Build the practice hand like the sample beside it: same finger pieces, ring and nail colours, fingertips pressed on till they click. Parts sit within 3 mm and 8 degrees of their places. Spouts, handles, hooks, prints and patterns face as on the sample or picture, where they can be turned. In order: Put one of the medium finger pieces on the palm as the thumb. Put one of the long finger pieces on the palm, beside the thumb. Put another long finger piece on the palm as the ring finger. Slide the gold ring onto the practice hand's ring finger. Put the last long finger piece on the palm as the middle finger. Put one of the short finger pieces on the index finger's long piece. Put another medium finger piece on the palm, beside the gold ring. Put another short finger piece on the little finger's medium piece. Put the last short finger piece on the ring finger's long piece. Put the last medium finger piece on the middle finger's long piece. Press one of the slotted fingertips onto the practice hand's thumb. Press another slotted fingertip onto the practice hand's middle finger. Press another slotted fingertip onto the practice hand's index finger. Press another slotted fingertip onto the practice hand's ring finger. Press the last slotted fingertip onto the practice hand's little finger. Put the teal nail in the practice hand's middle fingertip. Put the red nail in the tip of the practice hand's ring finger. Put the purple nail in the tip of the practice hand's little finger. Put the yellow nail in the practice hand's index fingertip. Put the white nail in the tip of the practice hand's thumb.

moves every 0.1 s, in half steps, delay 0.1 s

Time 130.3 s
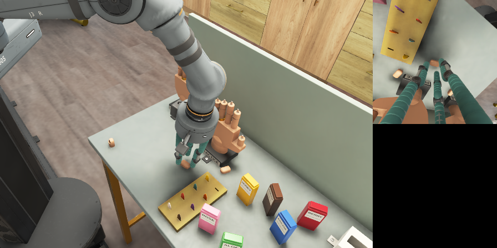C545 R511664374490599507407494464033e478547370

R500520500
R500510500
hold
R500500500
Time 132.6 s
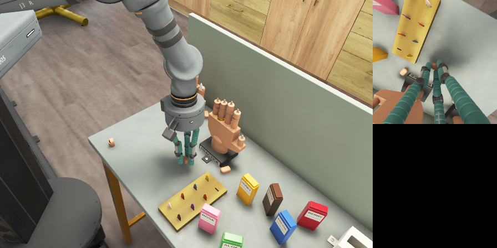C545 R510663375510598485406504467020e470542380

R497498506466508466500
R498498507463506463500
R498498507461506460500
R497500506459508459500
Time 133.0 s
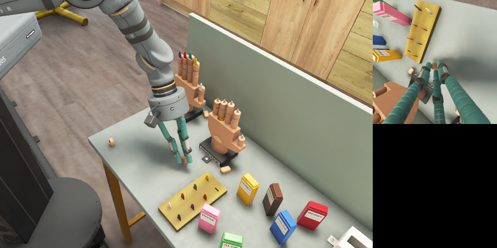C545 R510663376532586460407520469020e455551391

R497502506461508457500
R497504506461504457500
R494506505465504462500
R496512504477502472500
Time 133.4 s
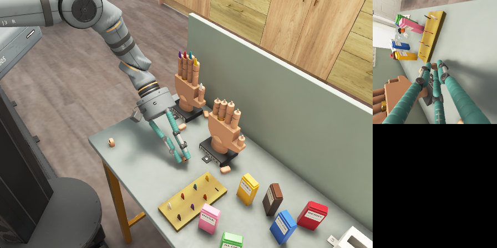C545 R509663377552558438415538464020e446569405

R497516500489502485500
R496510498496500496500
hold
R500500500
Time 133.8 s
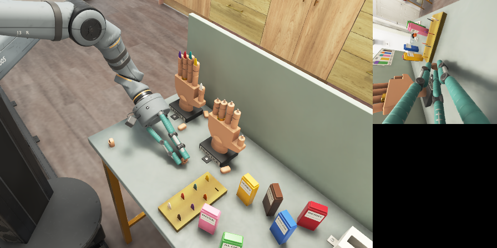C545 R508665378559543431420545460020e445581410

hold
hold
R500504500
R500506500
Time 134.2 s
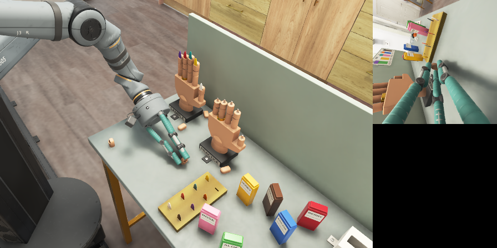C545 R508665378559543432420545460020e445581410

R500506500
R500506500
R500508500
R500508500
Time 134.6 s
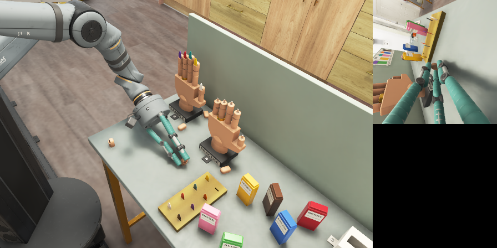C545 R508667378558543431420545460020e445582410

R500506500
R500500500
hold
hold
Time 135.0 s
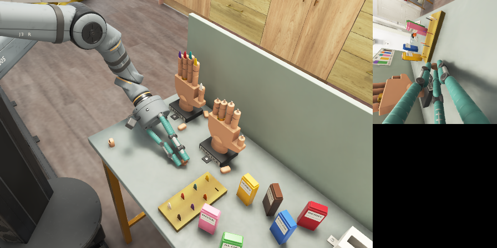C545 R508667378559543431420545460020e445583410

hold
hold
hold
R500500500500500500510
R500500500500500500506
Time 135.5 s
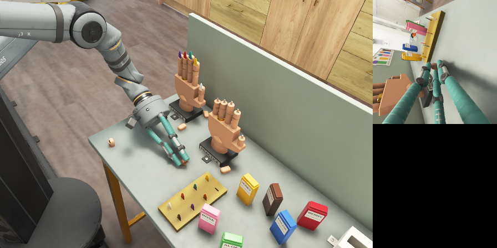C545 R508667378558543431420545460020e445583410

hold
hold
hold
hold
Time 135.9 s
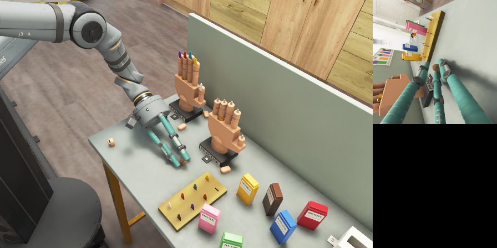C545 R508667378558543432420545460030e445583410

hold
hold
hold
R500484500
R500464500
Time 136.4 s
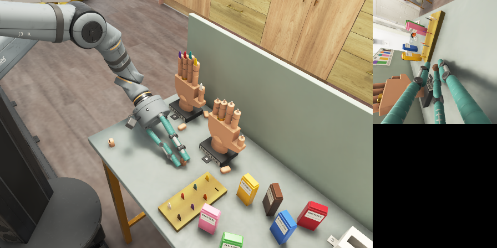C545 R508667378558543431420545460027e445583410

R500448500510502502500
R500442497521506505500
R502454496534508510500
R502474496543510515504
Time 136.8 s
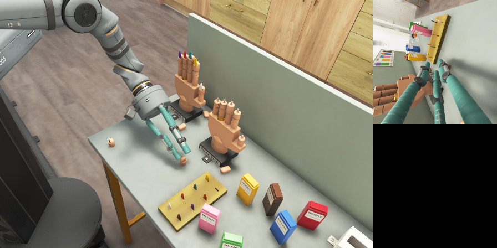C545 R509657378557550434419546465026e444569408

R500488497547514516500
R501492499549514518500
R503496500549516518500
R501498499549518520500
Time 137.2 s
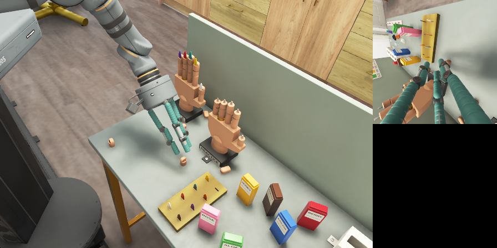C545 R508653377544575451411545488030e445550396

R501500499547518522500
R503502500546518523500
R501502501544518524500
R501502501543518523500e560466444
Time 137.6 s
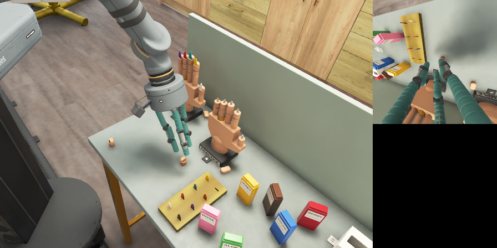C545 R508653376526593476406530514030e454537383

R503508500537518523500
R501514501533516521500
R501520504522508512500
R500522503510502505500
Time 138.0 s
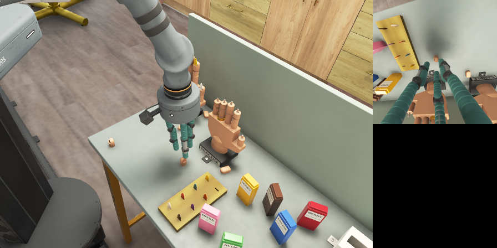C545 R508654376508600501406507533030e465534372

R497514503
R499506501
R500502500
hold
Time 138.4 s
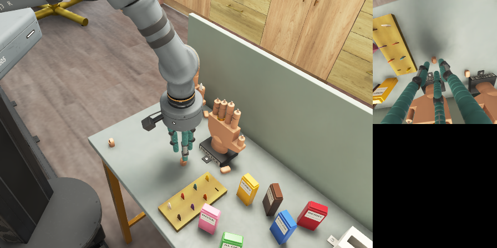C545 R508657377506600505406504534030e467537370

hold
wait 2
R507512505
R512524508500502500500
R511534506
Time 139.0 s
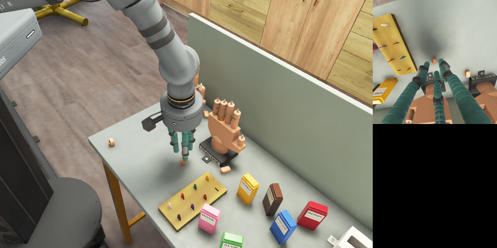C545 R509658377506600505406504534030e468538371

R507536502
R503532500
R500524500
R500514500
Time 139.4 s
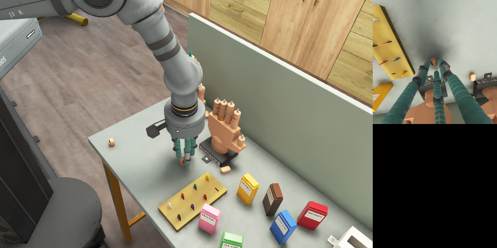C545 R510666378506600505406504535030e471545372

R500504500
hold
R499498499500500500478
R500500500
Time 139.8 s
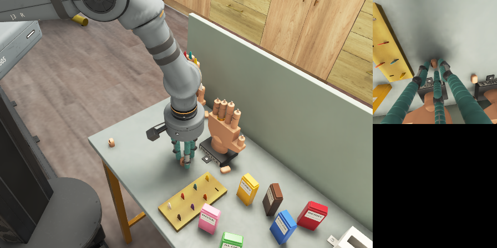C545 R510667378506600505406504535030e471546372

hold
hold
hold
hold
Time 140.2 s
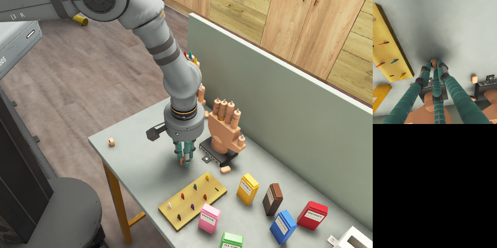C545 R510667378506600505406504535020e471546372

hold
hold
R500482500
R501462499500504500500
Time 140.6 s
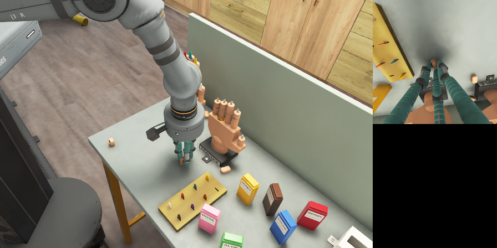C545 R510667378506600505406504535019e471546372

R512438492499518501500
R525422485500534503500
R536422480500546503500
R541430476498550504500
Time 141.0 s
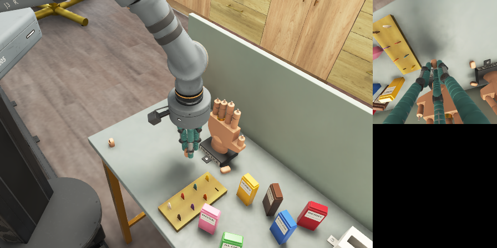C545 R514653376506600504414504551019e469537371

R541436476498552504500
R542442478499552501500
R542446478499552499500e507492496
R541448479497552500500e508496500
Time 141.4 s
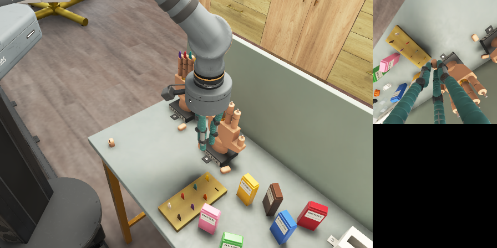C545 R523639370505600500440503580019e471531370

R542450483499552501500
R544454489500552500500
R546460493499552499500
R545464499497552497500
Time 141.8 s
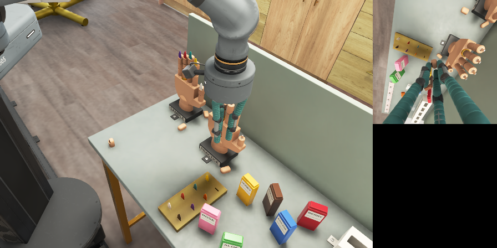C545 R532628367505600498477503597019e474531370

R548472510497552497500
R550484522499552499500
R547502530499546499500
R543518531497538497500
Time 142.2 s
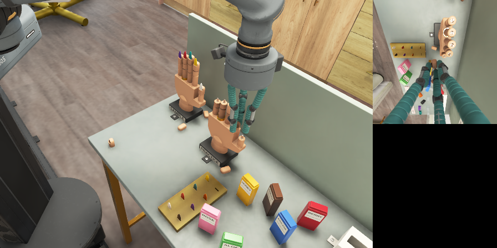C545 R542623370504600495516504599019e480535376

R530528524497526497500
R518534513499516499500
R510532505
R503524500500502497500
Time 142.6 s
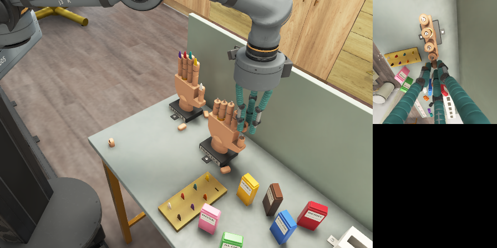C545 R547629375504600493534506594019e486546382

R500512500
R500502500
hold
hold
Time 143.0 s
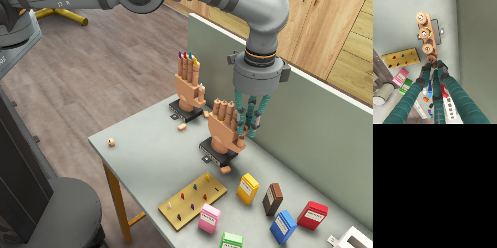C545 R548632375505600493534505594019e486547382

hold
hold
hold
hold
R500504500
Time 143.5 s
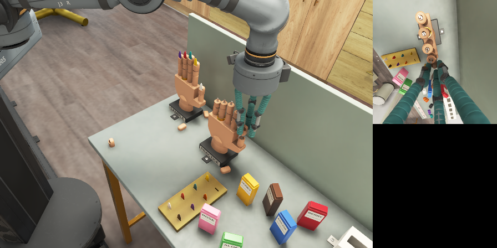C545 R548632375505600493534505594019e486547382

R500508500501496501500
R500510500
R500510500500498500500
R500510500
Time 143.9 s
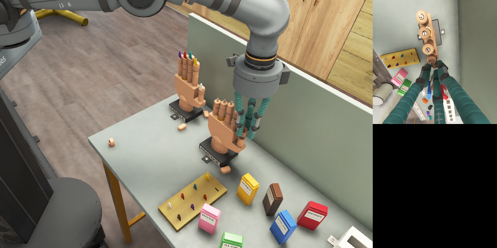C545 R548633375505600493532505595019e486548382

R500508500
R500510500
hold
hold
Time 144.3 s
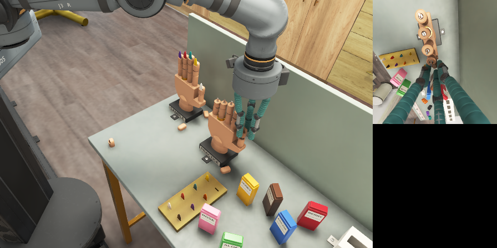C545 R548634375505600493532505595019e486549382

R500512500
R500516500
R500520500
R500524500
R499526499
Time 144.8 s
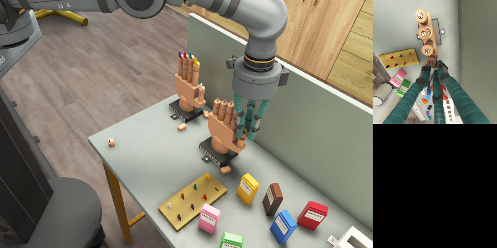C545 R548635375506600493532505595019e487549382

R499530499
R499534499
R499536499
hold
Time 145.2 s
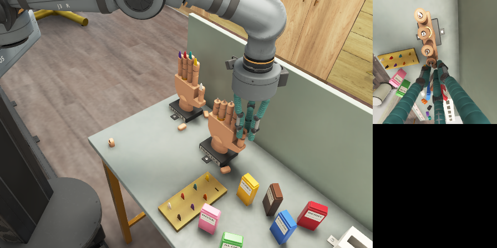C545 R548635375506600494532504595019e487550382

R500536500
hold
hold
R499540499
R499542499
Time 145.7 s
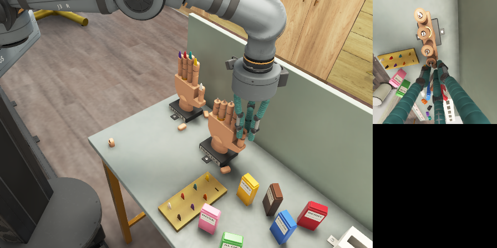C545 R548635375506600494532504595019e487550382

R499546499
R499548499
hold
hold
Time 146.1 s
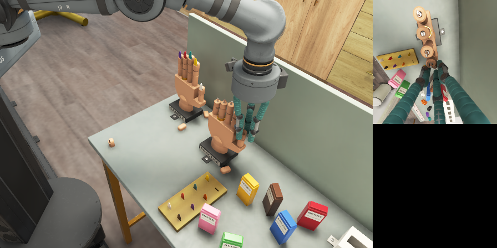C545 R548636375506600494532504595020e487551382

R497532500
R499526501
R497518500
R497510500
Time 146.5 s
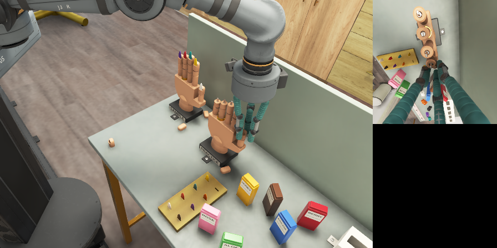C545 R548636375506600493532504595019e487550382

R499502499
R499498499
R497496500
hold
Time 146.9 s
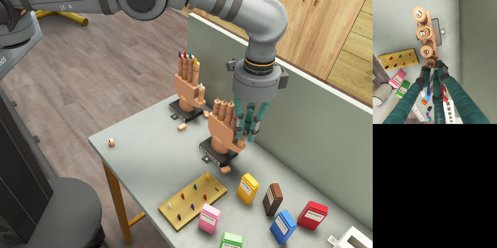C545 R548636375505600493532505595019e487550382

hold
R497498500500500500510
R497498500500500500506
hold
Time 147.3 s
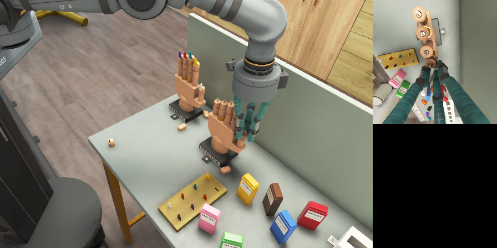C545 R548636375505600493532505595019e487549382

hold
hold
R500502500
hold
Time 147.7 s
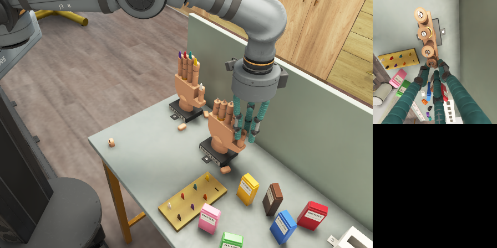C545 R548636374505600493532505595026e486549382

hold
hold
hold
R500482500
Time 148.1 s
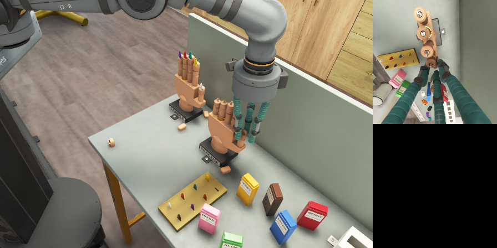C545 R548636374505600493532505595026e487550382

R501458501
R500430503500498500500e496470501
R497408508501494501500
R489406524507484505500
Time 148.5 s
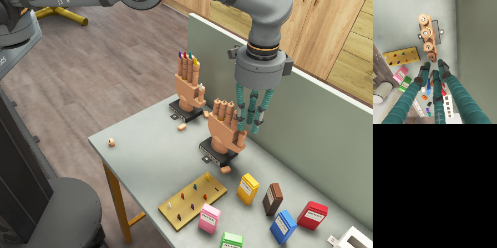C545 R548625375505600493531505595026e486545382

R483418543511470506481
R479452560515460508500
R476484571518452508500
R476510574521450508500
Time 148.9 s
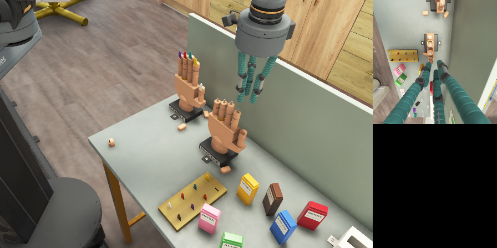C545 R545610385502600504507496600017e485537385

R474522575522450504500
R473530574523450501500
R473532571524450500500
R474534573527450497500
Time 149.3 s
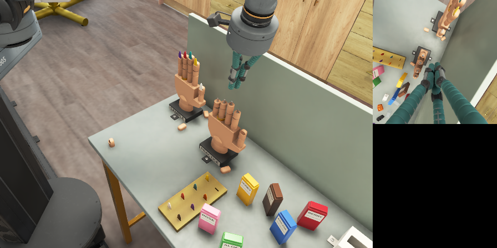C545 R539615401495598519470480593003e484537387

R476536574527452494500
R476538571526454493500
R476540571527454491500e504538504
R479544563524460491500
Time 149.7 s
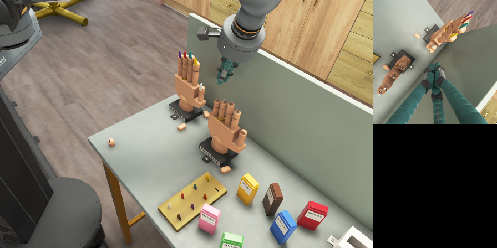C545 R534624418488593535438466571003e485541388

R484544550520468492500
R489542538516476494500
R492538529513482493500
R492538521509488495500
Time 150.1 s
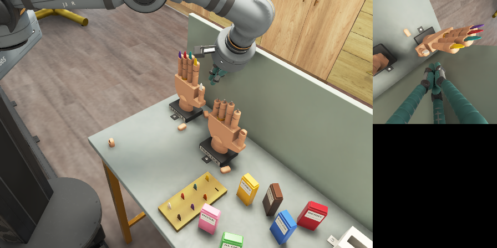C545 R530633428484588545422461549003e486550390

R494540514507492496500
R497542508506494497500
R498542507503496497500
R500536506
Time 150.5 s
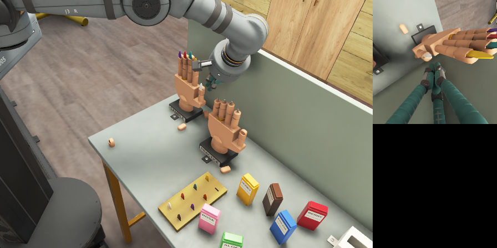C545 R529642431483586548418461542003e487557391

R500526503
R501514499500500500500
hold
hold
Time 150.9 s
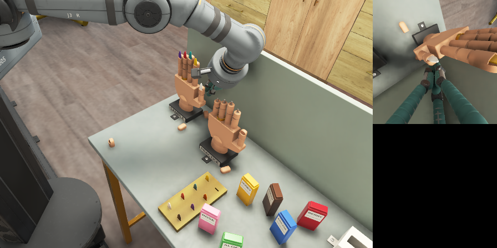C545 R529647431483586548418461541003e487561391

hold
hold
R500510500e500510500
R500526500e499528499
R500542500e499542499
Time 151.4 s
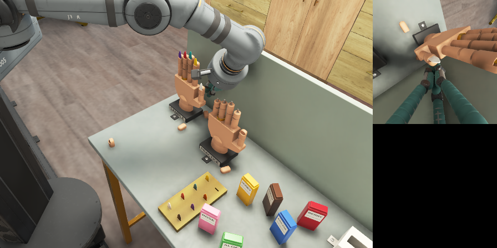C545 R529648431483586548418461541003e487562391

R500546500e499546499
R500542500e499544499
R500532500e500534500
R500516500
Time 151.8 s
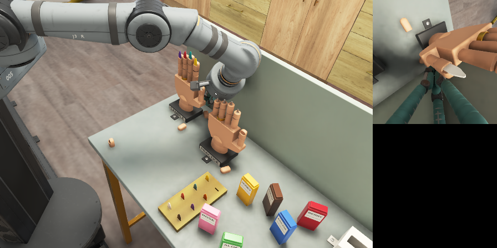C545 R529658431483586548418461541003e487572391

hold
hold
hold
R500508503
